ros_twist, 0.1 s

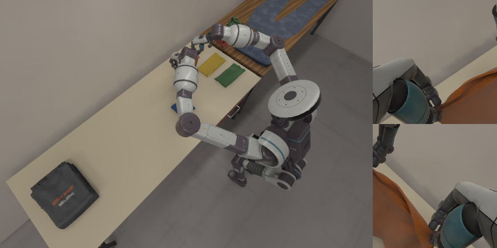R 909 -124 1085, 4 2 -100, 96 26 4, 0, tips 21 50 151, 29 70 154, 6 68 153. L 908 91 1099, 4 0 -100, -100 4 -4, 1, tips 23 -49 152, 29 -71 154, 6 -70 154. Base. Camera 218 776 2178, 28 -33 -90, -73 -68 2

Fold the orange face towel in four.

right_twist: {linear: {x: 0.000, y: 0.000, z: 0.000}, angular: {x: 0.00, y: 0.00, z: 0.00}}
right_gripper: {position: 0.000}
right_thumb: {thumb_x: 0.000, thumb_y: 0.000, thumb_z: 0.000}
right_index: {index_x: 0.000, index_y: 0.000, index_z: 0.000}
right_middle: {middle_x: 0.000, middle_y: 0.000, middle_z: 0.000}
left_twist: {linear: {x: 0.000, y: 0.000, z: 0.000}, angular: {x: 0.02, y: -0.01, z: -0.04}}
left_gripper: {position: 0.000}
left_thumb: {thumb_x: 0.000, thumb_y: 0.000, thumb_z: 0.000}
left_index: {index_x: 0.000, index_y: 0.000, index_z: 0.000}
left_middle: {middle_x: 0.000, middle_y: 0.000, middle_z: 0.000}
cmd_vel: {linear: {x: 0.000, y: 0.000}, angular: {z: 0.00}}
